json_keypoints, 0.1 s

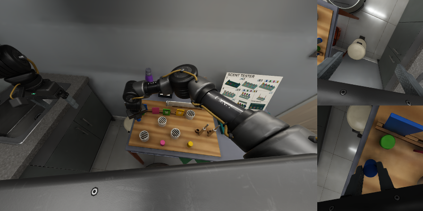R 487 111 71, 16 7 -98, 40 -92 0, 28. L 415 395 337, 0 0 -100, 4 100 0, 110. Base. Camera 123 -5 712, 57 -4 -82, -8 -100 0
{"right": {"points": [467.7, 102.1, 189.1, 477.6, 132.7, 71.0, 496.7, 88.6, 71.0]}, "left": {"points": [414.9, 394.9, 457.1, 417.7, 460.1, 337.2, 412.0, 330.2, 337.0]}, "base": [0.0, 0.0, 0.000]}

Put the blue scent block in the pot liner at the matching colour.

{"right": {"points": [465.1, 86.3, 219.6, 480.4, 104.0, 101.5, 488.4, 85.6, 101.5]}, "left": {"points": [414.6, 394.6, 457.3, 417.5, 459.8, 337.4, 411.8, 329.9, 337.1]}}
